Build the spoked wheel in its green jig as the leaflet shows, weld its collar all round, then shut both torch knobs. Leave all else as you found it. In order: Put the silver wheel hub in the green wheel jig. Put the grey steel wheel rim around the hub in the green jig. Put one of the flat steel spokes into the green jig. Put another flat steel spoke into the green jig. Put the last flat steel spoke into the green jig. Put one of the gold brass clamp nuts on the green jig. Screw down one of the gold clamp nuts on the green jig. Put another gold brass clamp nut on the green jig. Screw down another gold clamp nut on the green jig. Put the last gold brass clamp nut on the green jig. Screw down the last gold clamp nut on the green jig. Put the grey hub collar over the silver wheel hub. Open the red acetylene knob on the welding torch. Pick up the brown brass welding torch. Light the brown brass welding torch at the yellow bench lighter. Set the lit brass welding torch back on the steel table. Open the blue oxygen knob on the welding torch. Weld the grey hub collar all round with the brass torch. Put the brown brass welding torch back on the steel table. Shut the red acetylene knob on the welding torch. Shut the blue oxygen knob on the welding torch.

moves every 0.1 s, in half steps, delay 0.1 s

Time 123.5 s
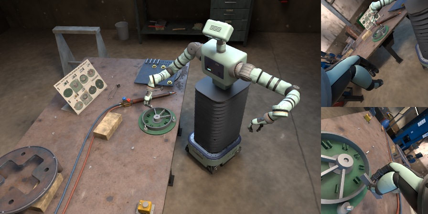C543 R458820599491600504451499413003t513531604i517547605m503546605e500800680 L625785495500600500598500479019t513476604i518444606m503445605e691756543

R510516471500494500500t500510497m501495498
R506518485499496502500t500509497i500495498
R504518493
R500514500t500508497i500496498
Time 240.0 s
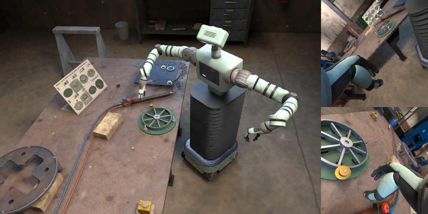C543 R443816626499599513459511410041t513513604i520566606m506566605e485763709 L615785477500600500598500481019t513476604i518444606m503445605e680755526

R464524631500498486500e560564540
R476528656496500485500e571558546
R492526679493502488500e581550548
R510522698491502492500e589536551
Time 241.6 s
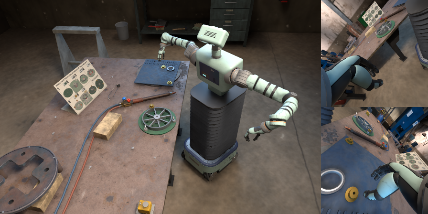C543 R486812763500600500443499418041t513513604i520566606m506566605e551770737 L615785478500600500598500481019t513476604i518444606m503445605e680756526

R500498500
R498498499500500500500
hold
R498504499
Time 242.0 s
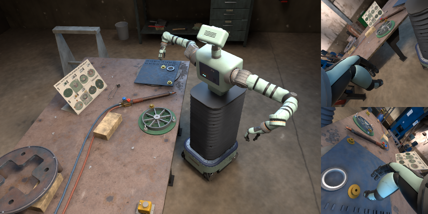C543 R486812763500600500442500418041t513513604i520566606m506566605e551770737 L615785478500600500598500481019t513476604i518444606m503445605e680755526

R499518497
R499530497
R497530498
R497524498
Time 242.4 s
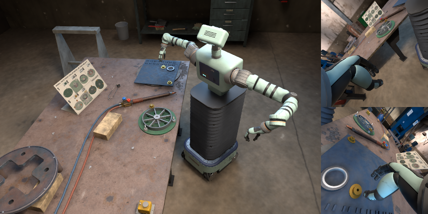C543 R486817762500600500442500418041t513513604i520566606m506566605e550773736 L615785478500600500598500481019t513476604i518444606m503445605e680755526

R499520497
R501516498
R500506500
hold
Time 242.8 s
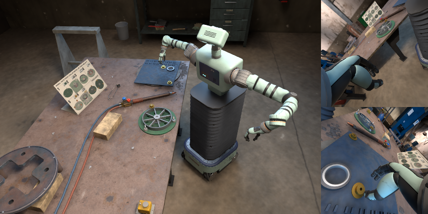C543 R486822762500600500442500418041t513513604i520566606m506566605e550775735 L615785478500600500598500481019t513476604i518444606m503445605e680755526

hold
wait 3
R499498497
hold
hold
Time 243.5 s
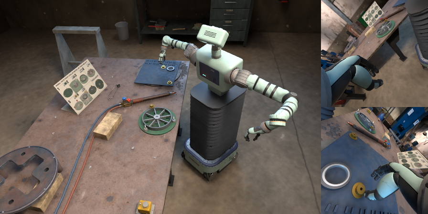C543 R486822762500600500442500418041t513513604i520566606m506566605e550775735 L615785478500600500598500481019t513476604i518444606m503445605e680755526

R502518501
R503538502
R502542501501500498500
R499536502
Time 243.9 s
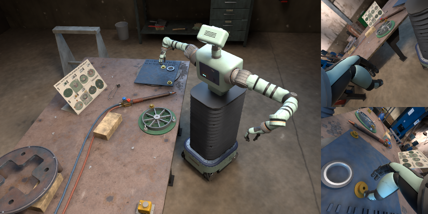C543 R486829762500600500442500418041t513513604i520566606m506566605e548779734 L615785478500600500598500481019t513476604i518444606m503445605e680756526

R500530500
R501522498
R500512500
hold
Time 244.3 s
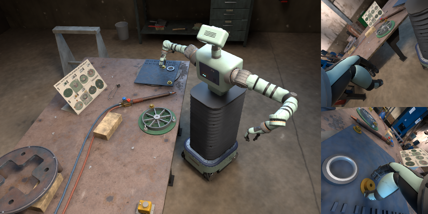C543 R486834762501600500442500418041t513513604i520566606m506566605e547781732 L615785478500600500598500481019t513476604i518444606m503445605e680755526

hold
Rt500503500i500496500m500497500
Rt500508500i500491500m500492500
Rt500512500i500487500m500488500
Rt500511500i500491500m500488500
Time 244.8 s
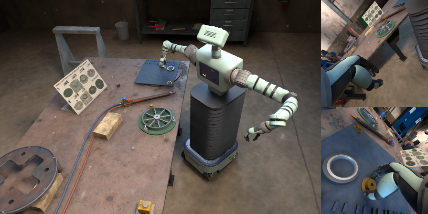C543 R486834762501600500442501418032t513517604i520561606m506562605e547781732 L615785478500600500598500481019t513476604i518444606m503445605e680755526

Rt500500501i500493500m500495500
Rt501504499i499496499m500497499
Rt502518494i498491497m499492496
R500498500t503531488i497487495m499488494
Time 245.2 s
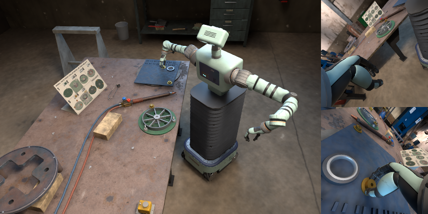C543 R486834762501600500442501418021t513521604i520554605m505556605e547781732 L615785478500600500598500481019t513476604i518444606m503445605e680756526

Rt503531487i498486494m499487493
Rt502524492i498487496m500487495
R500494500t501522492i498488496
R500482500m500487495
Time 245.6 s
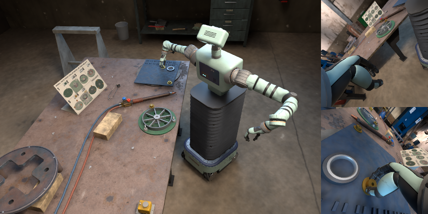C543 R486834762501600500442501418019t513522604i520553605m505556605e547781732 L615785478500600500598500481019t513476604i518444606m503445605e680755526

R500468500t501521493i498489497m500488496
R500460500t501520493i499490497m500489496
R498458499t501521493
R500462500t501522492i498489496m499488495
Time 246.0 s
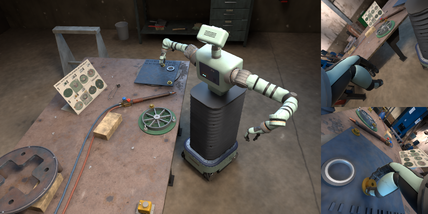C543 R486827762501600500442501418019t513522604i521553606m506556606e549777734 L615785478500600500598500481019t513476604i518444606m503445605e680755526

R501470498t501523492i498488496m499487495
R501484498
R500494500i498489496
Rt502522492
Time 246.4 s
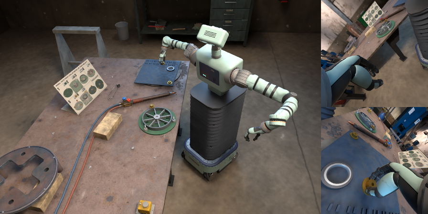C543 R486823762501600500442501418019t512523604i521552605m505556606e550775735 L615785478500600500598500481019t513476604i518444606m503445605e680755526

hold
R497494498t502521493i498491497m500488495
R487482484
R474470468500496500500
